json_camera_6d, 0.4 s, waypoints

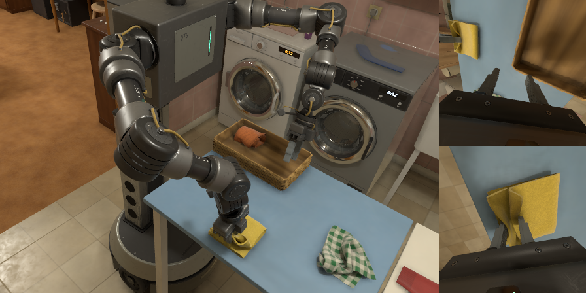R 35 265 1076, 4 66 75, 61 -61 51, 24. L 242 37 1227, -30 92 26, 53 -7 85, 56. Base. Camera 903, 9 -78 -62
{"right": {"position": [0.035, 0.265, 1.076], "rotation": [-0.793, -0.435, 0.426, 0.607, -0.611, 0.508], "gripper": 0.024}, "left": {"position": [0.242, 0.037, 1.227], "rotation": [-0.793, -0.393, 0.465, 0.530, -0.069, 0.845], "gripper": 0.056}, "base": [0.000, 0.000, 0.000]}

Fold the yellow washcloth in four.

{"right": {"position": [0.026, 0.265, 1.057], "rotation": [-0.794, -0.434, 0.426, 0.607, -0.608, 0.511], "gripper": 0.024}, "left": {"position": [0.227, 0.045, 1.214], "rotation": [-0.794, -0.391, 0.466, 0.528, -0.064, 0.847], "gripper": 0.056}, "base": [0.000, 0.000, 0.001]}
